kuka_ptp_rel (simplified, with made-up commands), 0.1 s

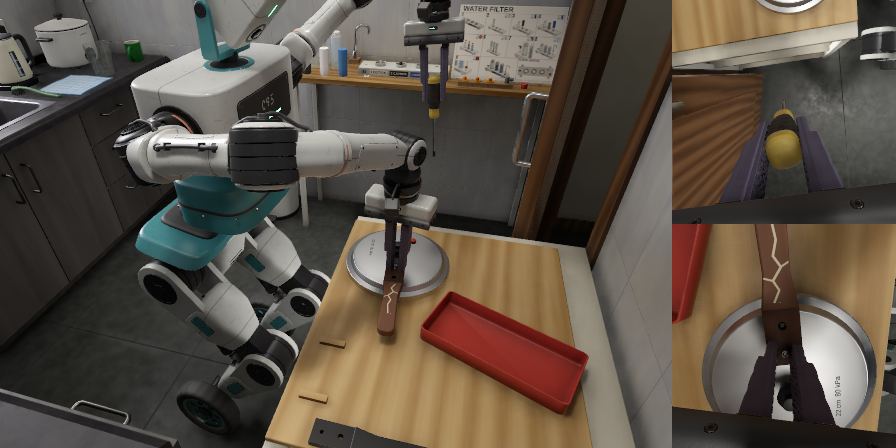R joints 109 19 -116 95 -73 70 164, 454 -67 64, 0 0 -100, -100 8 0, 15. L joints 146 55 -122 101 -59 92 137, 433 288 293, 12 -8 -99, -99 -12 -11, 29. Torso joints 203. Base. Camera 619 -764 686, -32 74 -59, 93 38 -3

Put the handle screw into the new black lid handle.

R: GRIP(0.0)
L: GRIP(0.3)
